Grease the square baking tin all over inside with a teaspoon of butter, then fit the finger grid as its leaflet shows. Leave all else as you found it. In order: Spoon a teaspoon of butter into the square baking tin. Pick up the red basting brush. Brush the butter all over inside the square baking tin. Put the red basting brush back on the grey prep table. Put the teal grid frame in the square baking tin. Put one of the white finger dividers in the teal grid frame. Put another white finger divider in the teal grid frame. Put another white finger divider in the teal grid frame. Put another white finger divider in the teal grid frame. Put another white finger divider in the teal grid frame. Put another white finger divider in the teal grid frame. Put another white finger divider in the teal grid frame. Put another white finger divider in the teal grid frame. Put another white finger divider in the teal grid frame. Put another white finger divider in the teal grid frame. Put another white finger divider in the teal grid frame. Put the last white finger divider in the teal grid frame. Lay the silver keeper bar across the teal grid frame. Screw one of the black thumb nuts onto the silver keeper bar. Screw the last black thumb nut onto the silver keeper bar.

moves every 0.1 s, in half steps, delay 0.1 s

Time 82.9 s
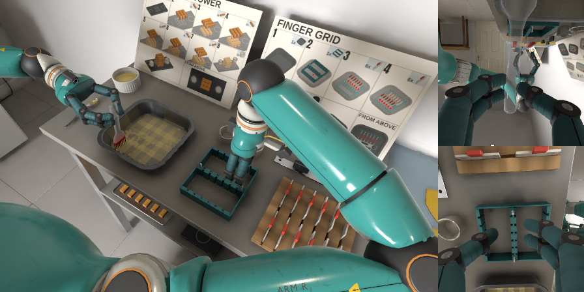C551 R517618329500600500448500414033t500474646i512524647m488524647e554573267 L443604355584519449552498585012t500516645i512488645m488487646e322582362

L538500476492500486500e525524520
L538500476492500486500e527532521
L540500477490500484500e530540521
L538502479490500484500
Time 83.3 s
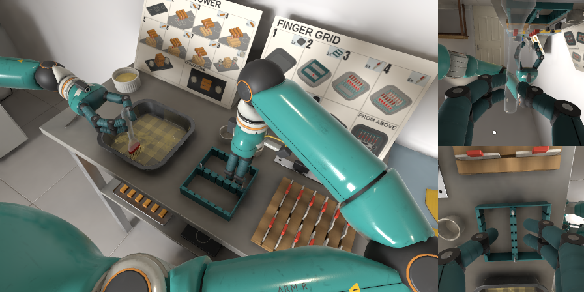C551 R516618329500600500448500414033t500474646i512524647m488524647e554573267 L451603350585507448552497585012t500516645i512488645m488487646e327588367

L535502482489500486500
L528502489487500482500
L524506499487500479500
L527506510487500482500
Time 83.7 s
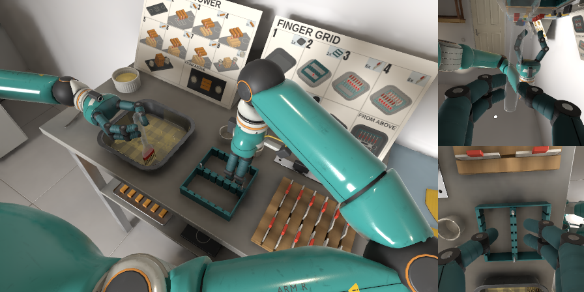C551 R516618329500600500448500414033t500474646i512524647m488524647e554574267 L458604347585492448552498585012t500516645i512488645m488487646e334598370

L530506518490500484500
L533504530493498490500
L533502538494498494500
L531500548
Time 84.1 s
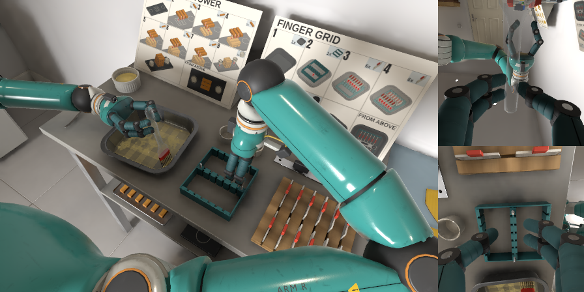C551 R516618329500600500448500414033t500474646i512524647m488524647e554574267 L465605352584481449552498586012t500516645i512487645m488487646e340609372

L527500550
L510500518501500499500
L490500479
L479500456e473498493
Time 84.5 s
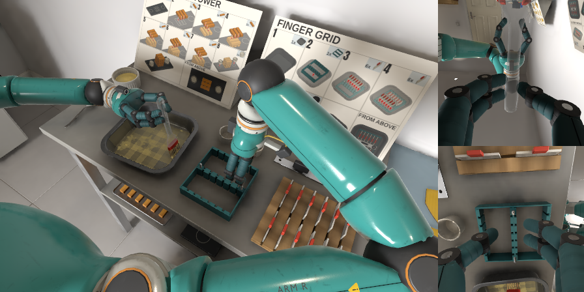C551 R517618330500600500448500414033t500474646i512524647m488524647e554574267 L468605357583480449552498585012t500516645i512487645m488487646e345610374

L475500452
L472498458501500504500
L467498467504500510500
L467494479508500514500
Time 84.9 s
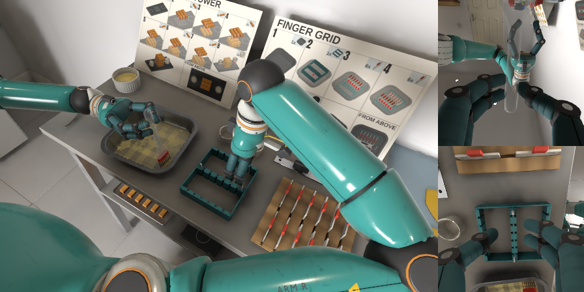C551 R517618329500600500448500414033t500474646i512524647m488524647e554573267 L463604349584482449552498586012t500516645i512487645m488487646e340609372

L470494490510500516500
L472494500511500517500
L472496508511502520500
L469496517510502518500
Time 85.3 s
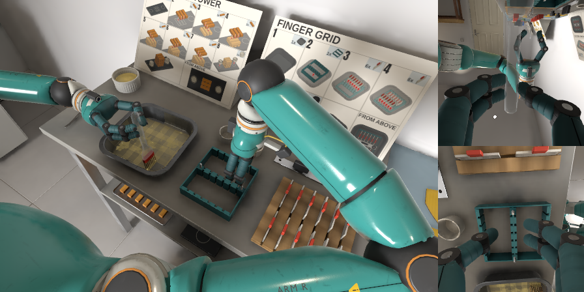C551 R516618329500600500448500414033t500474646i512524647m488524647e554573267 L456604347586497448552498586012t500516645i512487645m488487646e332598370

L465498521510500516500
L463500523510500516500
L462500524510500516500
L463500525508500514500
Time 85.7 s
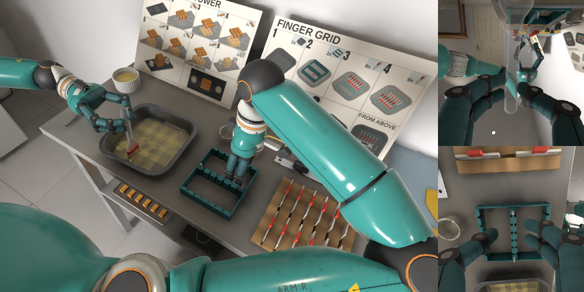C551 R516618329500600500448500414033t500474646i512524647m488524647e554573267 L448604352585511449552498585012t500516645i512487645m488487646e327588366

L463500525508500514500
L465500527507500510500
L466500528504500507500e486482486
L473502535503502506500
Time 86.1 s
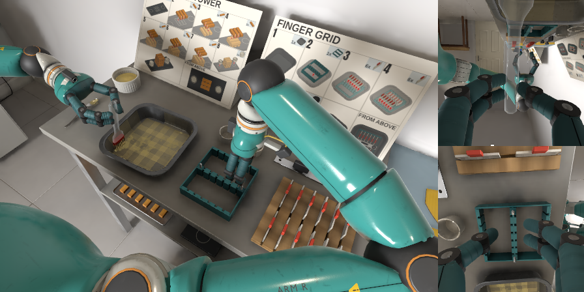C551 R516618329500600500448500414033t500474646i512524647m488524647e554573267 L440604358584521450552498586012t500516645i512487645m488487646e321582362

L483500542503502503500
L497502548501500501500
L510500550501500501500
L523500551
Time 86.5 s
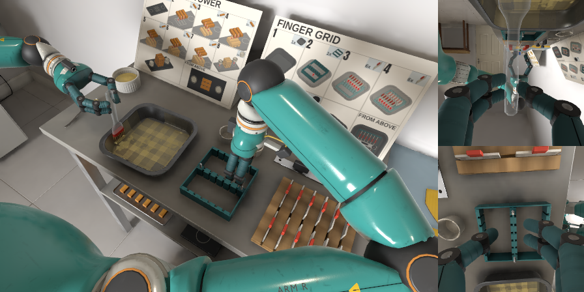C551 R516618329500600500448500414033t500474646i512524647m488524647e554573266 L437604367583523450552498585012t500516645i512487646m488487646e322581362

L530500552
L534500554500498503500
L534500557
L532498558e555502524
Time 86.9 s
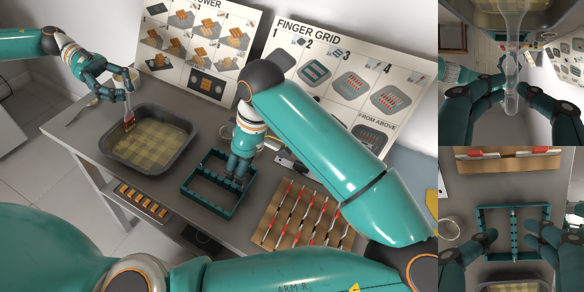C551 R516618329500600500448500414033t500474646i512524647m488524647e554573267 L444604379583525450552498585012t500516645i512487646m488487646e331583367

L530498558e557502523
L531498548501500499500e554506520
L531500537e547508516
L520502523e528506509
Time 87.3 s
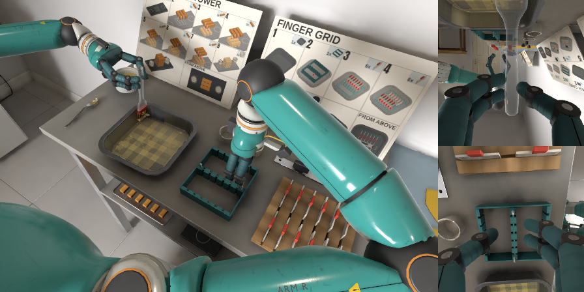C551 R516618329500600500448500414033t500474646i512524647m488524647e554573267 L451604390583524449553498585012t500516645i512486646m488487645e343584372

Le508502503
hold
hold
L520500503
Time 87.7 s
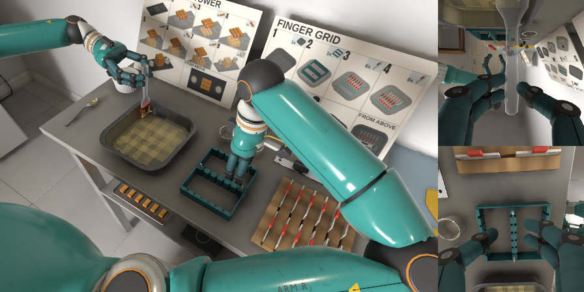C551 R516618329500600500448500414033t500474646i512524647m488524647e554573267 L452604392583524450552498585012t500516645i512487646m488487645e347585373

L541500504499500499500t500472484i500521490m500523489
L548498497499500496500
L545500489497498494500
L541498482494500492500
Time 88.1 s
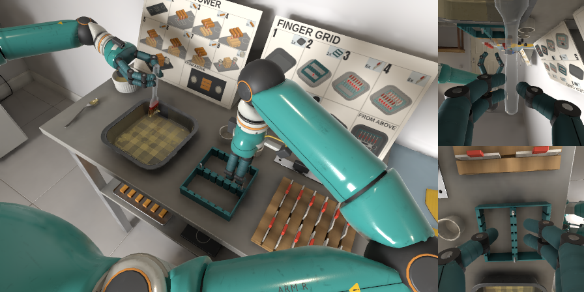C551 R517618329500600500448500414033t500474646i512524647m488524647e554573267 L461604392583522449552498585012t500515645i512487646m488487646e352586375

L540498477493500487500
L538500479493500484500
L540500477492500486500e517522503
L538500476490500484500e521524504
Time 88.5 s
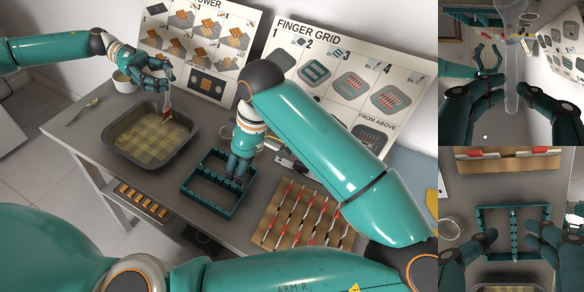C551 R516618329500600500448500414033t500474646i512524647m488524647e554573267 L469603387585512448552498585012t500515644i512486646m488487646e357591376

L537502475492500483500
L533502479492500483500
L527504482490500482500
L518504479489500480500
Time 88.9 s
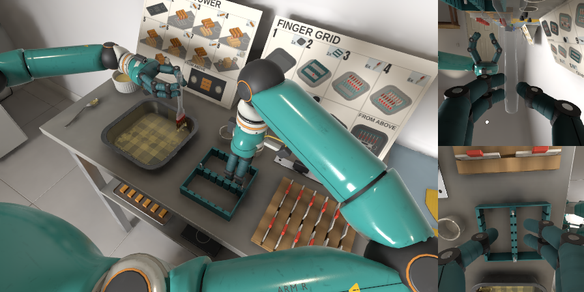C551 R516618329500600500448500414033t500474646i512524647m488524647e554573267 L477603382585498448552498585012t500515644i512486646m488487646e361597377

L510506476489500480500
L499506467490500482500
L487506459493500487500
L479504453496500493500
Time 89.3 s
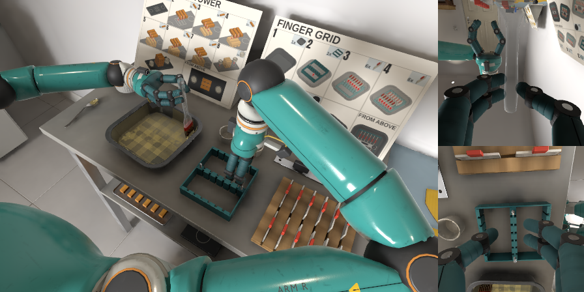C551 R517618329500600500448500414033t500474646i512524647m488524647e554573267 L478604376584482449552498586012t500515644i512486646m488486646e361607376

L475500452
L473500456499500499500t500473485m500525487
L479500465
L503502500e504496501
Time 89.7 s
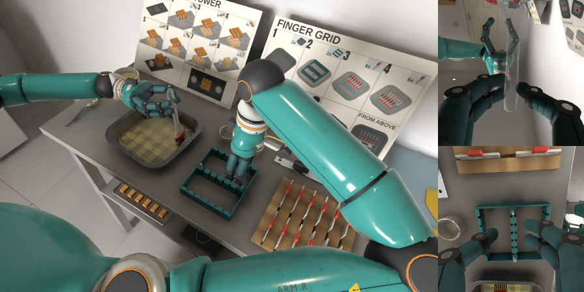C551 R516618329500600500448500414033t500474646i512524647m488524647e554573266 L473604366584480449551498586012t500515644i512487645m488486646e353610375

L527500535
L535498547500502500500
L531498545501502501500
L517498542504500507500
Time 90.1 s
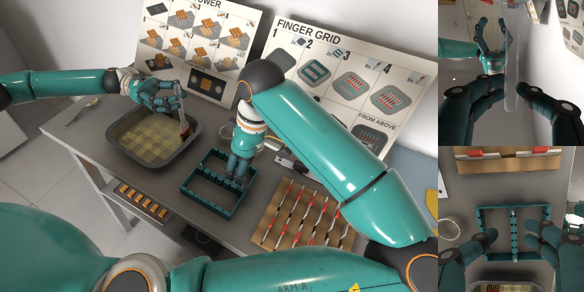C551 R517618329500600500448500414033t500474646i512524647m488524647e554573267 L478604372583480448552498585012t500515644i512486645m488486646e358609376

L506494540506498511500
L497492531510498516500
L492494525513500518500
L482496524511500517500
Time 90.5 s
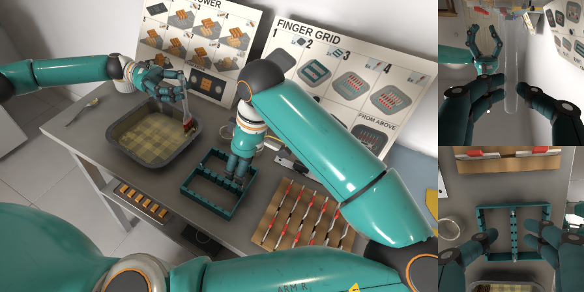C551 R516618329500600500448500414033t500474646i512524647m488524647e554573267 L479603380585492448552498585012t500515644i512486646m488486646e362603377

L472498523508500517500
L465498521508500517500
L463496523510500516500
L462498521510500516500e482460496
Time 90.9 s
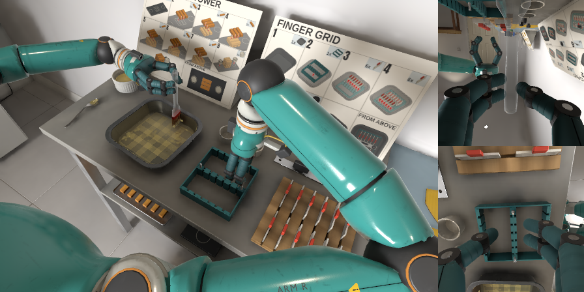C551 R516618329500600500448500414033t500474646i512524647m488524647e554573267 L472603385585506448552498585012t500515644i512486646m488486646e359595376

L462502521510500516500
L460500523510500513500
L459502521508500511500
L458500517506500508500
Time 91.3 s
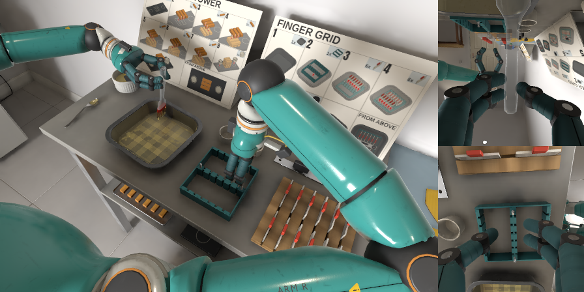C551 R517618329500600500448500414033t500474646i512524647m488524647e554573266 L463604390584519449552498585012t500515644i512486646m488486646e355588375

L458500511503500506500
L456500499501500504500
L455502486501500504500
L459502473
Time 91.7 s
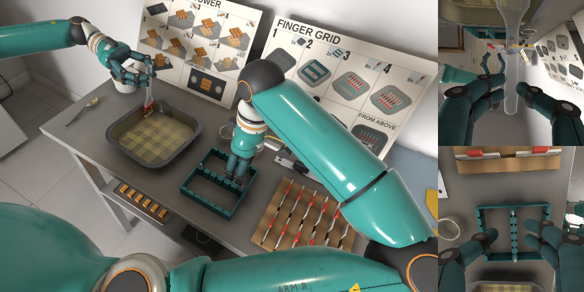C551 R517618329500600500448500414033t500474646i512524647m488524647e554573266 L454604391583524450552498585012t500515644i512486646m488486646e348585374

L463500463
L468500450t500473486i500523489
L475500443503500503500e452480477
L503500449508500514500
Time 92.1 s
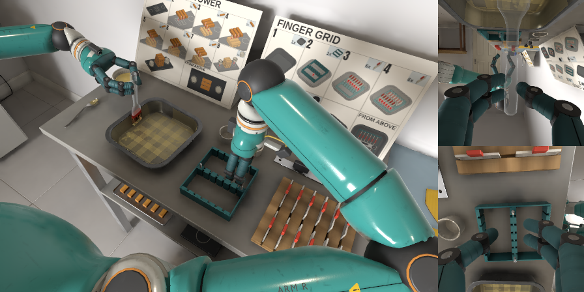C551 R516618329500600500448500414033t500474646i512524647m488524647e554573266 L446604382583524450552498585012t500515644i512486646m488486646e337584370

L535500456514502525500
L562504455523502537500
L576508452527500544500
L575512453527500544500e595410490
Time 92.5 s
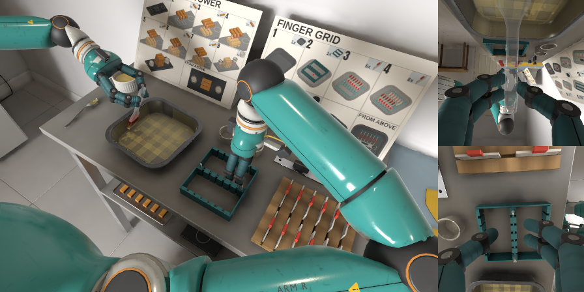C551 R516618330500600500448500414033t500474646i512524647m488524647e554573267 L455605372575547454553498585012t500515644i512486646m488487646e340574369

L564516462525498540500
L545514475518498530500
L527510484511500517500
L510506493506500508500
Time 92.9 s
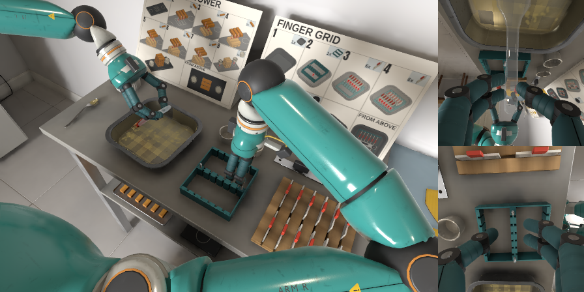C551 R517618329500600500448500414033t500474646i512524647m488524647e554573267 L467609365560571464553499585012t500515644i512486646m488487646e359558366

hold
L500500500
hold
L499500501
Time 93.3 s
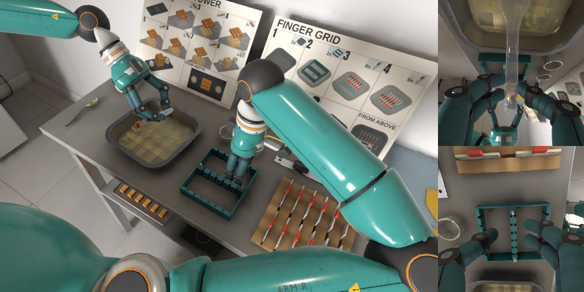C551 R516618329500600500448500414033t500474646i512524647m488524647e554573267 L468609364558573465553498585012t500515644i512486646m488487646e362556365

L490498504496502493500
L479496507492504486500
L462496513484506476500
L450498516479508467500
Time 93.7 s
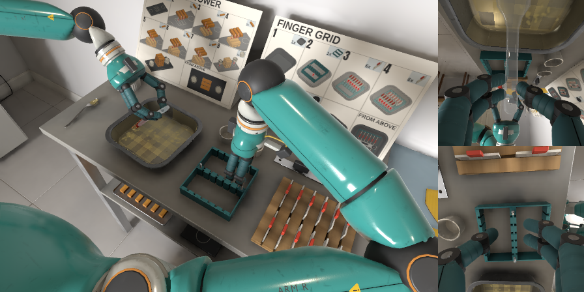C551 R517618329500600500448500414033t500474646i512524647m488524647e554573266 L465609365563567461555498584012t500515644i512487646m488487646e358559367

L450500518479508467500
L458504514483506472500
L470516499490504484500
L479526482
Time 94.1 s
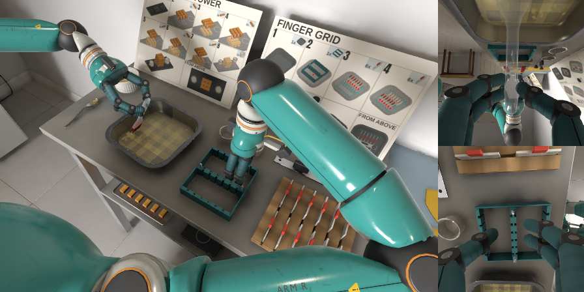C551 R516618330500600500448500414033t500474646i512524647m488524647e554573266 L455609368573546450558497582012t500515644i512487646m488487646e344573370

L480518469
L482508462
L501502462499500499500e494490494
L527498465497500497500
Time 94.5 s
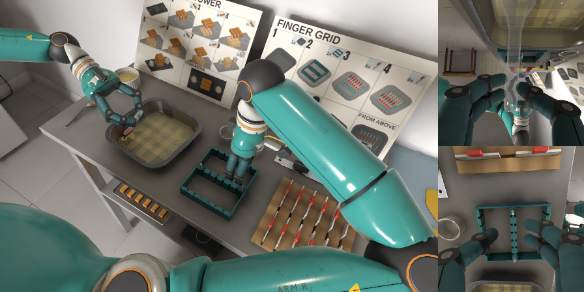C551 R516618329500600500448500414033t500474646i512524647m488524647e554573266 L451612361573545449558497581012t500516645i512487645m488487646e338575368

L545498466496502496500
L548498469496500496500
L547500470496500496500
L547498467497500494500
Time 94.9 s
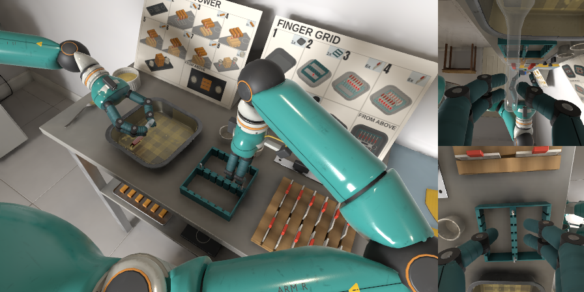C551 R517618329500600500448500414033t500474646i512524647m488524647e554574267 L460611354574542448559498581012t500515645i512487645m488487646e343574370

L548498469497500494500
L547500470497500494500
L540500475496500493500
L531498480
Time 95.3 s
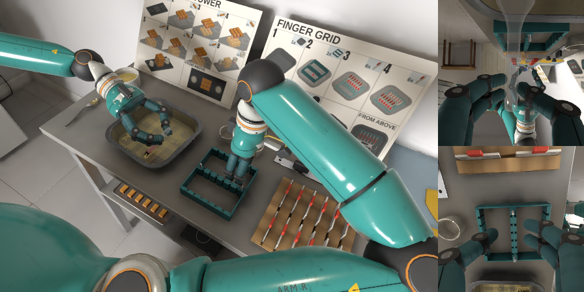C551 R517618329500600500448500414033t500474646i512524647m488524647e554574267 L471611347575539446559497581012t500516645i512487645m488487646e352576372

L508500494497498497500
L490500507
L493502504
L507502496
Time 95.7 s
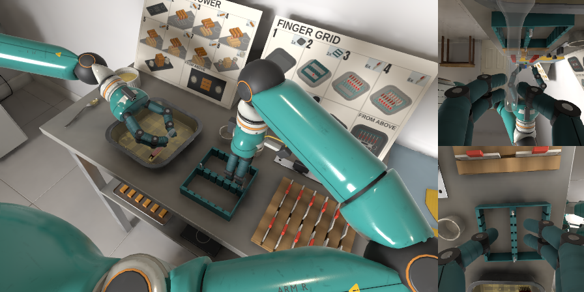C551 R516618329500600500448500414033t500474646i512524647m488524647e554574267 L472611346576537447558497581012t500516645i512487645m488487646e354577373

L503502497
L493500507
L497494506
L506486503499500499500
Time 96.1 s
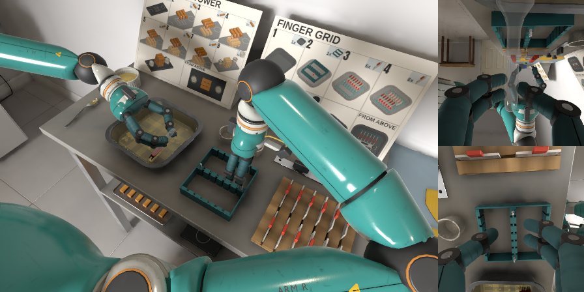C551 R517618329500600500448500414033t500474646i512524647m488524647e554574267 L472610346576537447558497581012t500516645i512487645m488487646e354577373

L494476514494502492500
L469474528490500484500
L442480538483500475500e434558499
L429486537477500466500e425576493
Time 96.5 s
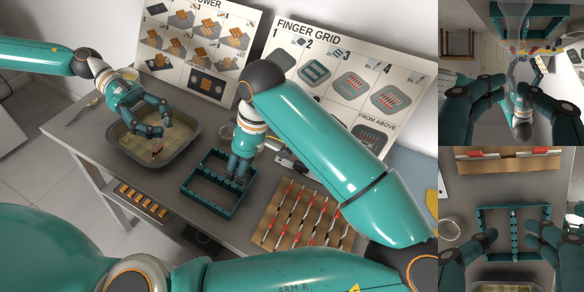C551 R517618329500600500448500414033t500474646i512524647m488524647e554574267 L468605350579528445558497581012t500515645i512487646m488487646e350580373

L435492531477500469500e434576490
L448498516483500477500
L460500491490502487500
L467498476499502496500
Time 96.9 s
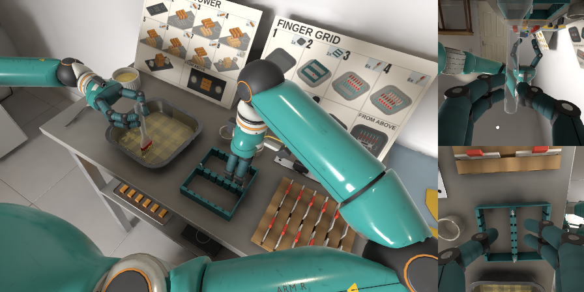C551 R516618330500600500448500414033t500474646i512524647m488524647e554574267 L455604355582504443557498582012t500515645i512487646m488487646e336595371

L472500486503500503500
L472500506506500508500
L472500517506502511500i500520490m500525487
L472500520506500511500
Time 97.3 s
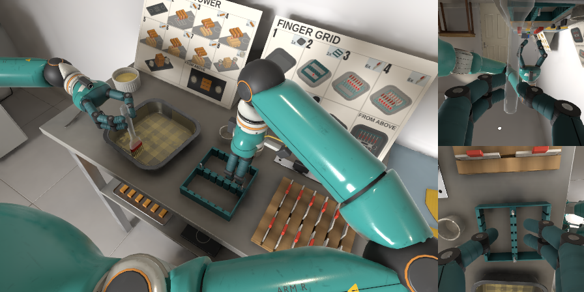C551 R516618329500600500448500414033t500474646i512524647m488524647e554574267 L448603354581509442558497581012t500516645i512487646m488487646e328592368

L473502518507500510500
L473500518508500511500
L475500520507500513500
L476500518507500510500
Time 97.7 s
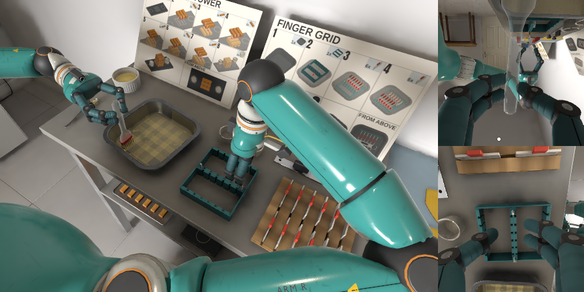C551 R516618329500600500448500414033t500474646i512524647m488524647e554574267 L443604358581517443558497581012t500516645i512487645m488486646e326589366

L492502506501500504500
L508500492497500497500
L520500483493500493500
L524498482494500492500e513510510
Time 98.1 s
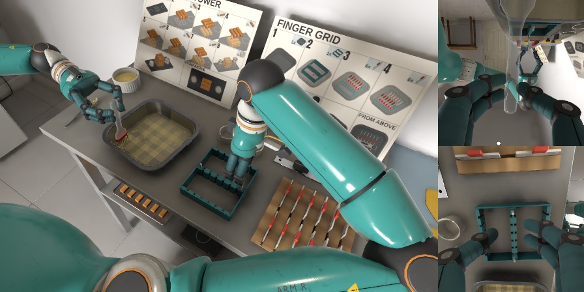C551 R516618329500600500448500414033t500474646i512524647m488524647e554574267 L442604358580518443558497581012t500516645i512487645m488487646e325587365

L517498489494500494500e510504507
hold
L500502500
hold
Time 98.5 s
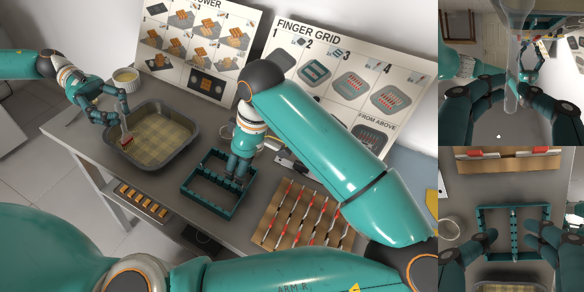C551 R516618329500600500448500414033t500474646i512524647m488524647e554573267 L445604356581514443558498581012t500516645i512487645m488487646e327589366

L501500499
L510500493499500496500
L520500486494500492500
L517500486
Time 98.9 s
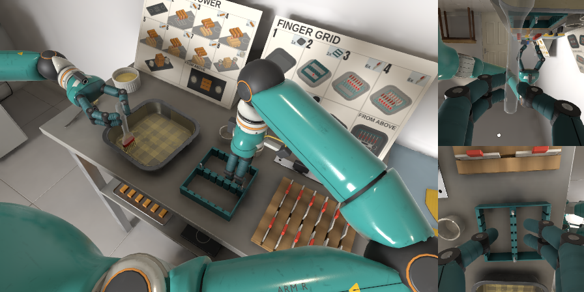C551 R516618329500600500448500414033t500474646i512524647m488524647e554573267 L446604355581511443558497581012t500516645i512487646m488487646e327590367

L507500493497500497500
L493500504501500501500
L482500513504500507500
L476500518507500510500
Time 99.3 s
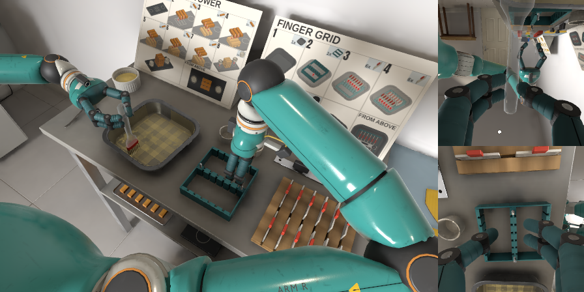C551 R516618329500600500448500414033t500474646i512524647m488524647e554573267 L447604355581510442558497581012t500516645i512487646m488487646e328591367

L473500518507500510500
L472500520507500510500
L475500517506500508500
L493500504501500504500
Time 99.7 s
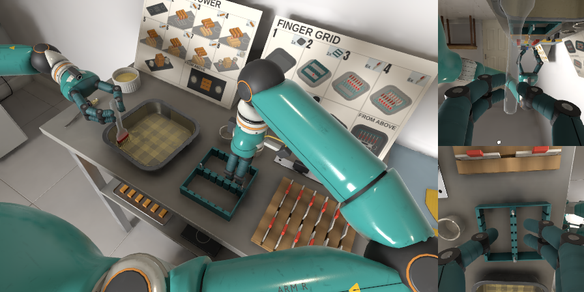C551 R516618329500600500448500414033t500474646i512524647m488524647e554573266 L441604359580519443558497581012t500516645i512487646m488487646e325587365

L511500492497500497500
L523500483494500492500
L525500480493500490500
L525500480492500492500
